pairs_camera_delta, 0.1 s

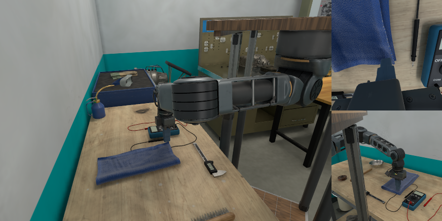R 4 127 893, 3 92 40, -33 -37 87, 0. Camera 530, -3 -91 -41

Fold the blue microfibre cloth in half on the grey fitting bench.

position x=+1 y=+14 z=+18 rotation rx=+0.2 ry=-0.1 rz=-0.1
